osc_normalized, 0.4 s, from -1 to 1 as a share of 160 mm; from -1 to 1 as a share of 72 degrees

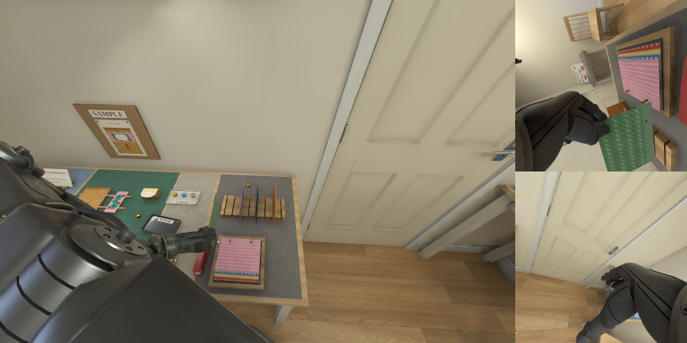R 403 -401 543, 0 0 -100, 100 0 0, 81, tips 13 -10 103, 18 89 104, 3 90 105, -11 90 102, -24 88 86. L 283 334 161, 84 25 -48, -27 96 3, 0, tips 14 -37 103, 20 -45 106, 6 -44 105, -8 -34 50, -18 -33 44. Base. Head 33 46. Camera 118 43 739, 58 38 -72, 54 -84 0

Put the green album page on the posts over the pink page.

[0.000, 0.000, 0.000, 0.000, 0.000, 0.000, -1.00, 0.000, 0.000, 0.000, 0.000, 0.000, 0.000, 0.000, 0.000, 0.000, 0.000, 0.000, 0.000, 0.000, 0.000, 0.000, -0.045, -0.075, -0.076, 0.246, -0.064, -0.240, 1.00, -0.002, 0.001, 0.006, 0.000, 0.000, 0.000, 0.000, 0.000, 0.000, 0.001, -0.006, -0.010, -0.002, -0.005, -0.007, 0.000, 0.000, 0.000, 0.000, 0.000]
